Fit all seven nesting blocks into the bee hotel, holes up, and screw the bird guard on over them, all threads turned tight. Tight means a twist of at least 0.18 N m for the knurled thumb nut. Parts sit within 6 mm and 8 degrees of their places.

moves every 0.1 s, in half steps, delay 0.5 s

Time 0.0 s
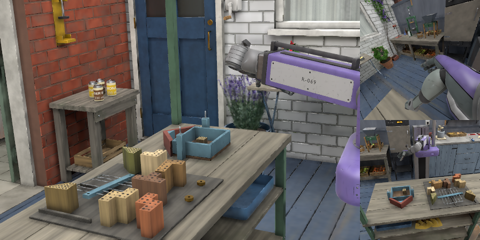C517 R578601688513565574598503480093t515490622i521603619m504605623r487605619l472601598e561573637

hold
R500494500
R502480500e500482500
R502464500e500464500
R502450500e500450500
R500442500e500444500
R500448500e500450500
R500458500e500458500
R502456500e500456500
R502456500e500456500
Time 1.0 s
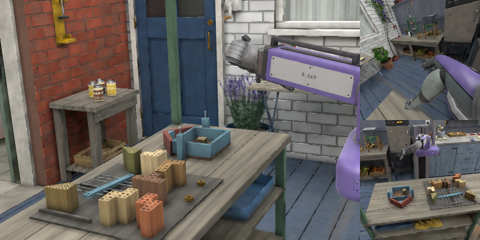C517 R578594688513565574598503480093t515490622i521603619m504605623r487605619l472601598e561567637

R502466500e500464500
hold
hold
hold
hold
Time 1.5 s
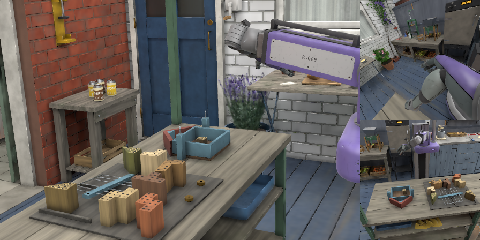C517 R578582688514565574598502480093t515490622i521603619m504605623r487605619l472601598e561555637

hold
hold
B505500500
B516499500
B531499500
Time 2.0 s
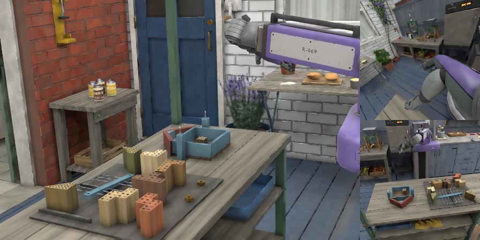C517 R578581688514565574598502480093t515490622i521603619m504605623r487605619l472601598e561553637

B543498499
B549498499
B547498499
R502498500 B539499500
B524499500
hold
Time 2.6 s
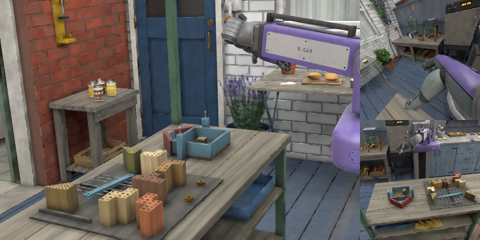C517 R571580692513565574598503480093t515490622i521603619m504605623r487605619l472602598e551553641

hold
hold
hold
hold
hold
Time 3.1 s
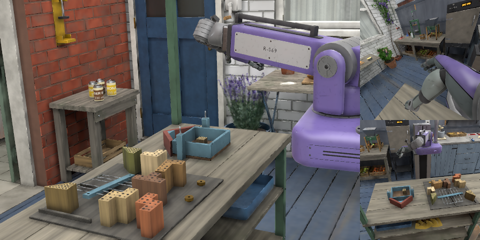C517 R553581701514566574598502480093t515490622i521603619m504605623r487605619l472602598e537552649

hold
hold
hold
Ri501500500m501500500r500487503l500496502
Ri502500500r500461499l501477507
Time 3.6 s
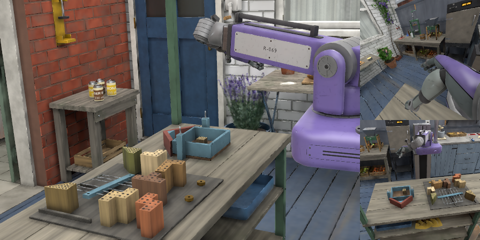C517 R554580700514565574598502480093t515490622i521603619m504605623r487605619l472602598e537552649

Ri502500500m502500500r502437478l506450499
Rr503446462l509443479
Rr503469462l507460471
Rr501489478l504481475
Rr501497492l502495490
Rt500501500i500499500m500499500r501499497l503497492
R492494514502494498500t500505500i500496501m500495500l502499495
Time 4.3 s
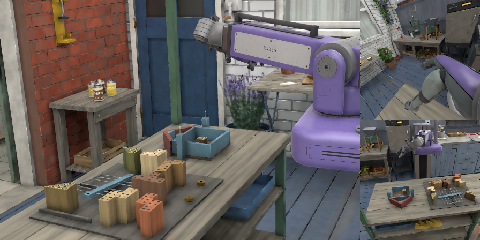C517 R554580700514565574598502480093t515490622i523603619m506605623r489542601l477551598e537552649

R480488530506484494500t500508500i500494502m500492500
R462478552512472488500t500510500i500492503m500490500
R445472566514460484500t500510500i500493502m500490500
R429464573516454480500t500511500i500493502m500490500
R421462573518450476500t500504500i500496501m500495500
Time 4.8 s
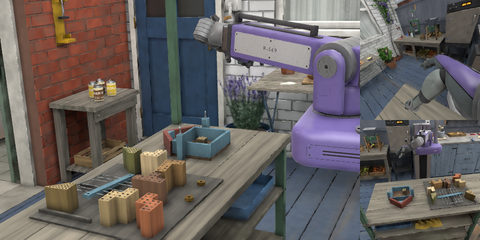C517 R553580701513565575598502481093t515492622i523602619m506603623r492531579l481532572e537552649

R413460567520450474500t500502500i500496501m500496500
R411460561518450472500t500501500i500495501
R410460551518450470500t500502500
R408464545518450468500t500501500i500501500m500498500r500500499
R406468535518452466500t500511499i500496500m500493499r500499497l501499498
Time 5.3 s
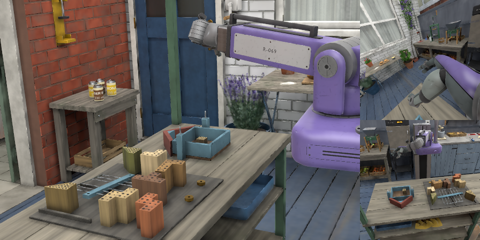C517 R538573717496555583599489512068t515507622i523591623m506589623r492531579l482533571e531553653

R404470529518454466500t500501500i500501500m501500500r500500499l501500500
R402474521518456464500t500498500i501500500m500502500
R402480515516456464500i500501500
R402486509516456462500
R402488503518456462500
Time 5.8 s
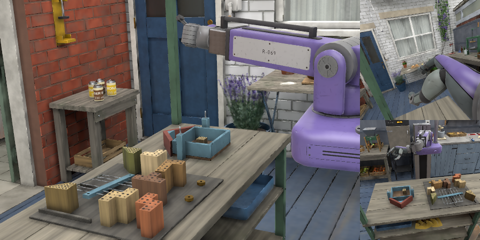C517 R514564730475547585579460546060t515510622i523587623m506584623r492531578l482532570e525556656

R404494495518458462500
R404500491516458462500
R404508485516458462500
R402514479516456462500
R400524471512452468500
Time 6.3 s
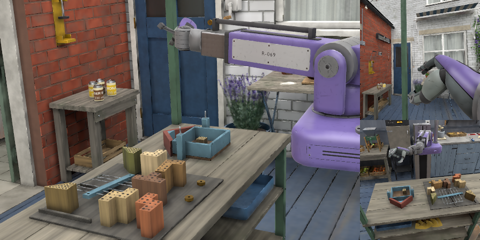C517 R489559733459546579542433561062t515509622i523586623m506586623r492531578l482532570e519558660

R394532463506448472500
R394540455500446478500
R398544445496444484500
R407546437492444486500
R411548429490442486500
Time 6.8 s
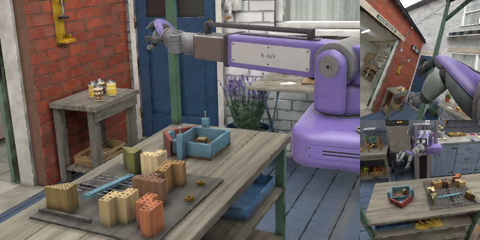C517 R464562728448550569496418557062t515509622i523586623m506586623r492531578l482532570e513561663

R421548425492444484500
R431550421496442482500
R447552426504446478500
R459556430512448474500
R473560438518452470500
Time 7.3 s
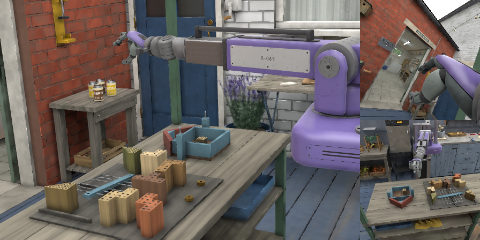C517 R439573714432561539459423549062t515509622i523586623m506586623r492531578l482532570e506564667

R482562442522452470500
R492564446522452470500
R498564448520454470500
R506566450520454468500
R512566452518452470500
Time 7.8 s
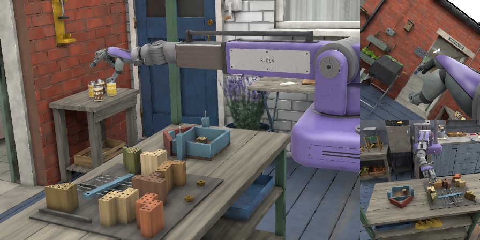C517 R426588695434574513428433519062t515509622i523586623m506586623r492531578l482532570e499568671

R520566456518452470500
R528568458516452470500
R534568460514450468500
R540566464512450468500
R546564468510450468500
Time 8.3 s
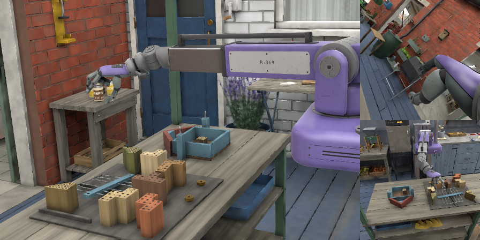C517 R426605682451587506415454476062t515509622i523586623m506586623r492531578l482532570e493572674

R552562470508450470500
R554560474506452470500
R556558480504454470500
R550546486502460474500
R540534490502468480500
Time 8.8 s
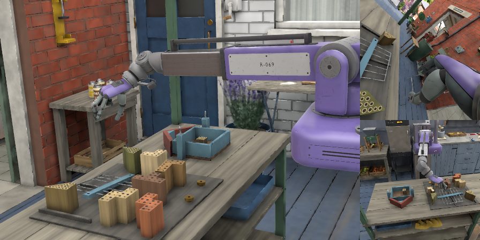C517 R435622673473596502424480437062t515509622i523586623m506586623r492531578l482532570e487576677

R530524492500478486500
R524518494500484488500
R516510498
R508502500500496496500
hold
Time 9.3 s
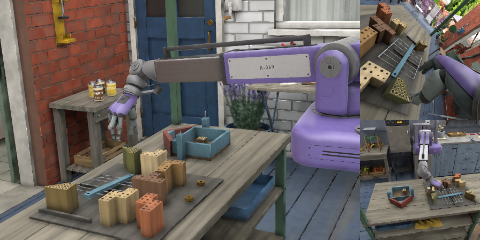C517 R448635669494600500449497414062t515509622i523586623m506586623r492531578l482532570e482583679

hold
hold
hold
hold
R504496498
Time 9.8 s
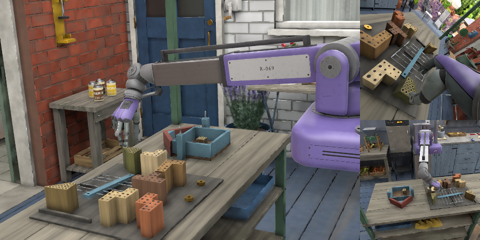C517 R451638668500600500456500410062t515509622i523586623m506586623r492531578l482532570e480584679

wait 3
R508510502
R514522502
R518534504
R518540504
R514544502
R508540500
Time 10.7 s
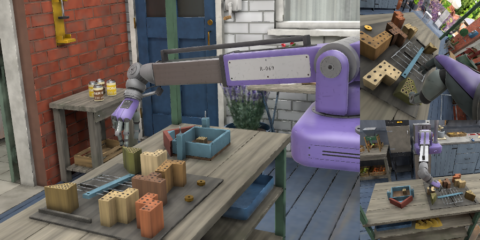C517 R452638668500600500456500410062t515509622i523586623m506586623r492531578l482532570e481585679

R504528500
R504518500
hold
R502500500
hold
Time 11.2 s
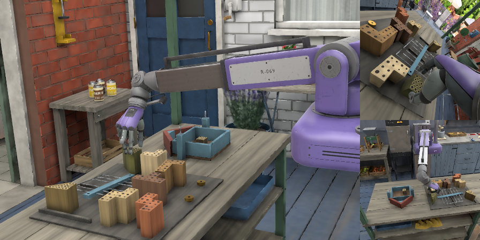C517 R455648669500600500456500410062t515509622i523586623m506586623r492531578l482532570e483593680

hold
Rt500504500m500497500
Rt500505500i500499500m500495500
Rm500495500
Ri500498500m500495500
Rt500502500i500498500m500495500
Ri500498500m500495500
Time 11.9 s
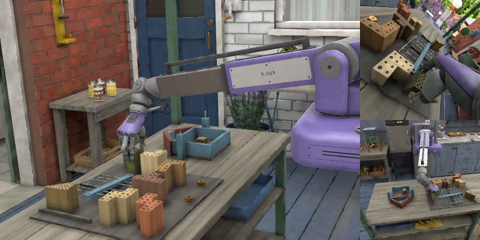C517 R455651669500600500456500410062t515509622i523586623m506586623r492531578l482532570e483596680

Rt500502500i500498500m500495500
Rt499500500m501500500
Rt500498500i500498500m500501500
hold
hold
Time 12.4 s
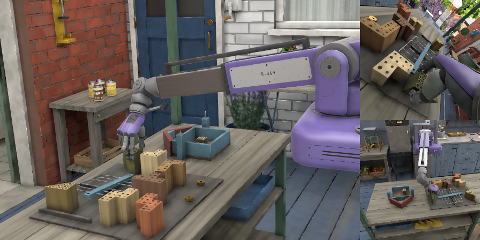C517 R455651669500600500456500410052t516514622i523584623m506578623r492531578l482532570e483596680

Rt500499500
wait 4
Ri501503500
Rt500511499i500499500m500494499r500499499l500500499
Rt500502500i500502500m500498500r499500500l500500501
Rt500499500i500499500
hold
hold
hold
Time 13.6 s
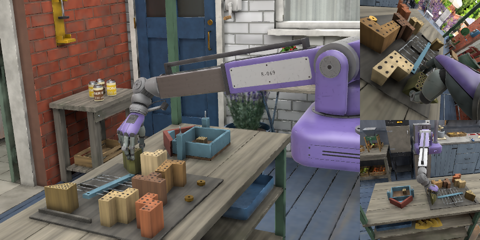C517 R455651669500600500456500410052t515513622i524582623m506578623r492531578l482532570e483596680

Ri500499500
hold
hold
hold
Ri500499500
hold
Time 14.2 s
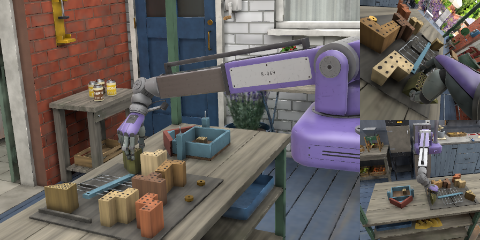C517 R455651669500600500456500410050t515513622i524580623m506577623r491532578l481532571e483596680

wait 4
Rt500508499m500496499l501500499
Rt501519497i499495500m500490498r501499496l501500497
Rt502528493i499490499m500485496l502499496
R502488500i499490499m500484495r500499496l502499496
R502468500t501526493i499490499m500482495r500499496l502500496
R502446506500506502500t501527492i499489498m499480494r500499496l502500496
R504430518500516502500r500499496l501499496
R508430534500526500500i500489499m499481494r500499496l500499496
R512444548500536500500
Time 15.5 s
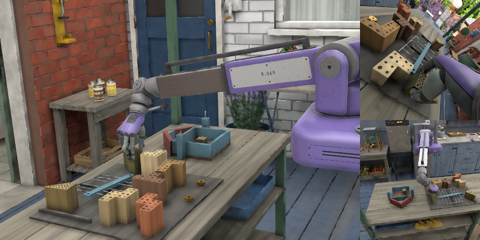C517 R455651669500600500456500410044t516518622i523578623m506577623r492531575l483531566e483595680

R514462556500540500500r500499496l501500497
R516474560500542500500
R517478562500542500500r500500496
R521480564500542500500r500500496l500501499
R523480562500540502500
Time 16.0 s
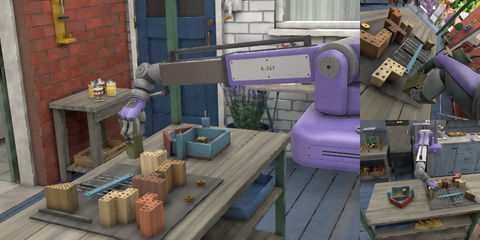C517 R456636675500600500442500419044t516517622i523577623m506576623r492529569l483530560e488583683

R525482564502542502500
R527484564502542500500
R531486566502542500500
R533484564502542500500
R537484564502542500500
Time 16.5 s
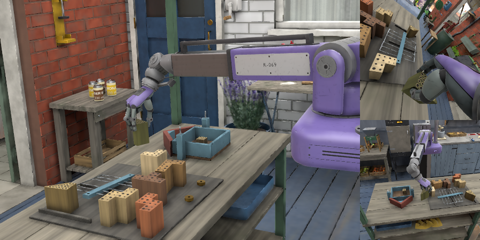C517 R460631691500600499417499445044t516517622i524577623m506576623r492528565l483531557e499578691

R539484566500542500500
R543486566500540500500
R545486566502542500500t500527492r500500498
R549488566502542500500
R551490564502542500500
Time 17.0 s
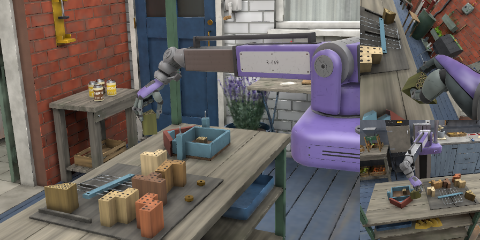C517 R467628707500600500402500478044t516517622i524577623m506576623r492528565l483531556e510575697

R557492564500542500500
R558498558500540500500
R558504556502538500500
R550518544502532498500
R536536530502522498500
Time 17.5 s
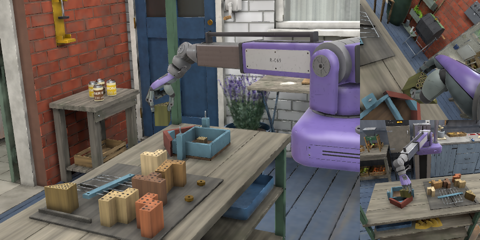C517 R479625724500600500401500514044t515517622i524577623m506576623r492528564l483531556e521573703

R518542514502512500500
R508536506
R502520500
R502508498
hold
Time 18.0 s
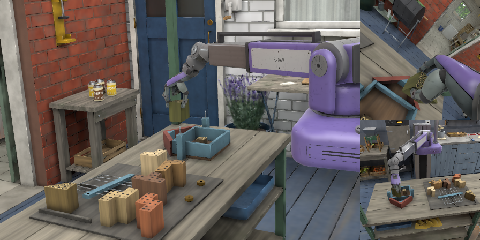C517 R491628737500600500409500543044t515517622i524577623m506576623r492528564l483531556e530576707

hold
hold
hold
hold
hold
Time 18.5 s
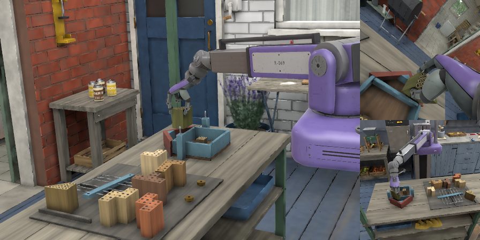C517 R492634738500600501410499544044t515517622i524577623m506576623r492528564l483531556e531581707

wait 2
R500498498
R498502498502498498500
R496506496502496496500
R494506496504496496500
R496506496502496498500
R498508498502498498500
R500510498
R500510498
R500510498
R500510500
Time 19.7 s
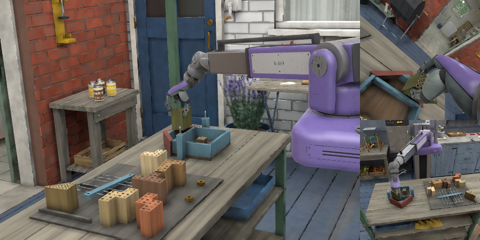C517 R491636737502600503409501542044t515517622i524577623m506576623r492528564l483531556e530582706

R502506498
R502502498
hold
hold
hold
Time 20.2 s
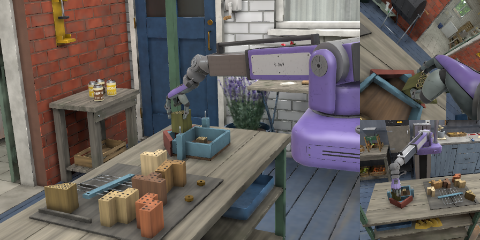C517 R490639737502600503409501542044t515517622i524577623m506576623r492528564l483531556e529585706

R502510500
R502522500
R502534500
R500536500
R500534500
R502528498
R502520498
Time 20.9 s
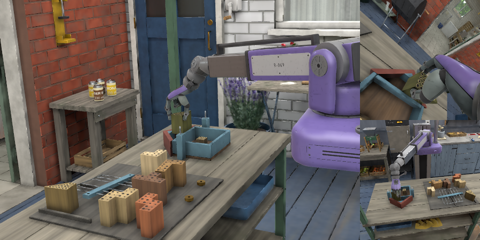C517 R491641737503600503409501542044t515517622i524577623m506576623r492528564l483531556e529587706

R502510500
hold
hold
hold
R500498498t500514497i499495500m501490498r500500499
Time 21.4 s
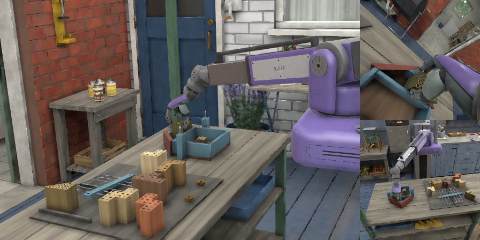C517 R491649737502600503409501542044t515517622i524577623m506576623r492528564l483531556e529593707

Rt501500500i500501500m500499500r500500501l501500500
Rt500499500m500501500r499500500l500500499
Rr500500499l499500500
Rt499500500i500501500m500501500r500500499l500500501
Rm500501500l500500501
Rt500496500i500505500m499505500r500500501
Rt500493500i500507500m500507500r500501505l500499505
Rt500495500r500501505l500500509
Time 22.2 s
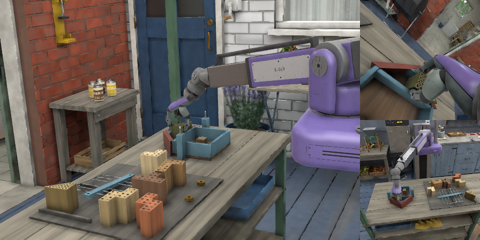C517 R491651737502600503409501542048t516515622i524578623m506578623r492528565l483531556e529595707

Rt500498500l500501510
R502490500r499502507
R502476500t500501500r499502507l500501506
R502466498r499500504
R500464498r500501503
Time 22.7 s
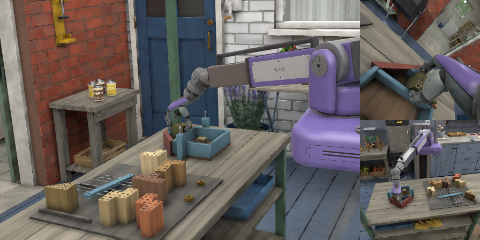C517 R491650737502600503409501542057t515511622i524583623m505582623r492529566l483531558e529595707

R500472498l500501502
hold
R502494500
hold
hold
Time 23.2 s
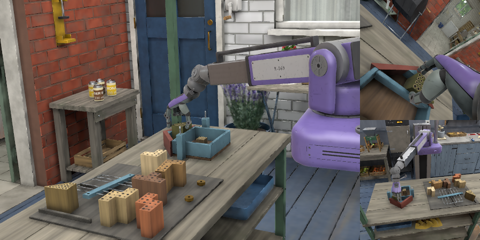C517 R491646737503600503409501542061t515510622i524586623m506585623r491531577l482531569e529590706

R496482496500502502500t500498500i500502500m500502500
R486466490500504502500t500495500i500505500m500506500
R458464472502512502500t500492500i500508499m500509500
R428474453504522504500t500492500
R408482439506528508500i500504499
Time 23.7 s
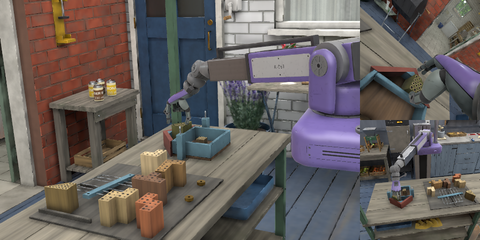C517 R491644737503600503409501542061t515510622i524586623m506585623r492532578l481532571e529589707

R405486433508528510500
R409490429510528514500
R413494423512530518500
R417496415512530524500
R423496411510530526500
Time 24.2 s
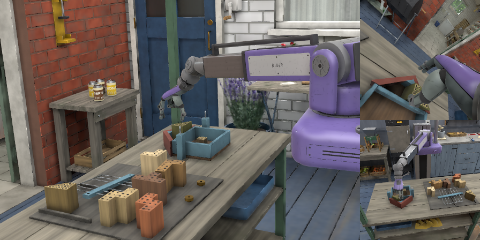C517 R481638731501600504414498551077t515501622i524594622m506594623r492532578l481532571e519584696

R429496407506530528500
R437498401504528530500
R445500396500528530500
R453498394496528528500
R461498390490528524500
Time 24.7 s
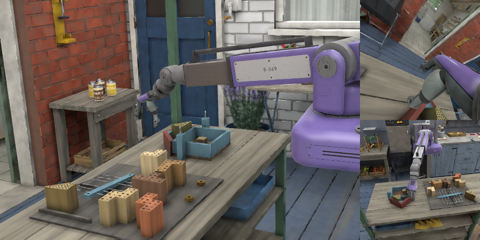C517 R458636713488598514431482570080t515500622i524595622m506594623r492532578l481532571e503588669

R469500388488526520500
R479500386484526516500
R485498388482526512500
R493496384478526508500
R499496384478524502500
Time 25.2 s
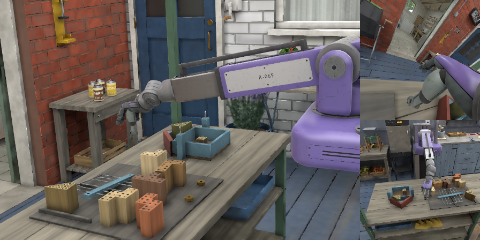C517 R443636687470593520456468584080t515500622i524595622m506594623r492532578l481532571e494593641

R507498384478524496500
R513500384478524492500
R521500384478524488500
R527498386480522486500
R535498388482522484500
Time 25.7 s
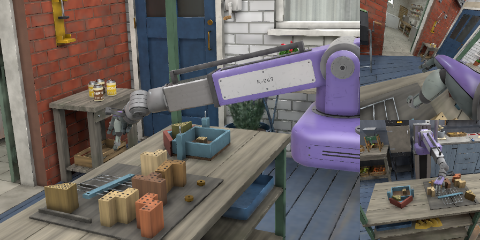C517 R438635658464592514480477595080t515500622i524595622m506594623r492532578l481532571e488590616

R541500390484524482500
R543500392486524480500
R547500392488524480500
R551502392490524480500
R555502398492524482500
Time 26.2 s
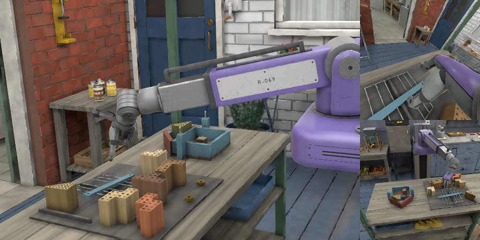C517 R443636629473596506499494600080t515500622i524595622m506594623r492532578l481532571e485585594

R557504396494524482500
R559504398494524484500
R557508402496524488500
R555510408496522490500
R547510424496518492500
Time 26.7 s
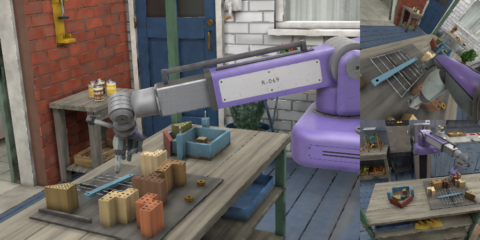C517 R455636602488599502520500598080t515500622i524595622m506594623r492532578l481532571e484582573

R539510438496514494500
R526512460498510498500
R516512476498506498500
R508508492
hold
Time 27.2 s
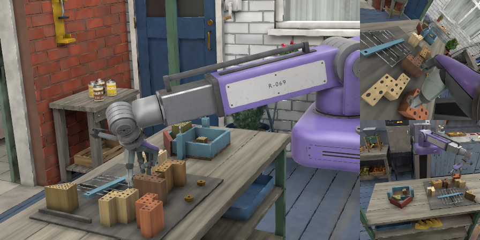C517 R469638578498600502539499592080t515500622i524595622m506594623r492532578l481532571e488584554

hold
hold
hold
hold
hold
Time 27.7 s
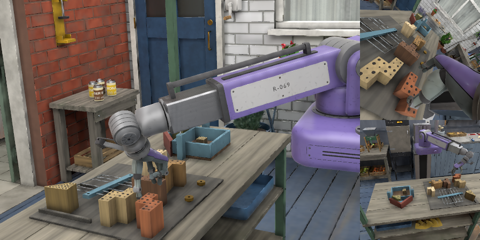C517 R474641570500600501544499590080t515500622i524595622m506594623r492532578l481532571e489586550

hold
R500508504
R498518506498502502500
R496530506
R496536504
R496536502
R500530502
R502520502
R502512502
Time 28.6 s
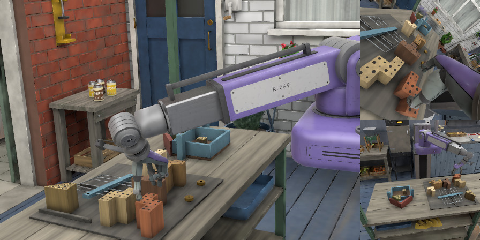C517 R474643571500600500545500589080t515500622i524595622m506594623r492532578l481532571e489588551

R502506502
hold
hold
hold
Rt500503500i500497501m500498500
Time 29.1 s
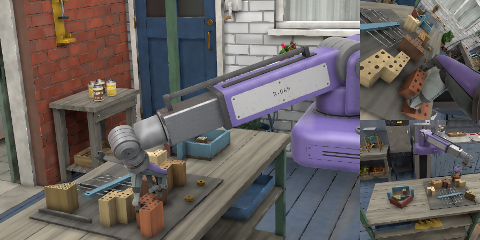C517 R473651571499600500545500589080t515500622i524595622m506594623r492532578l481532571e488594551

Rt500505500i500495501m500496500
Rt500505500i500495501
Rt500504500i500495501m500496500
Ri500495500m500496499
Rt500503500i500501500m500496500
Rt500498500m500495500
Rm500495500
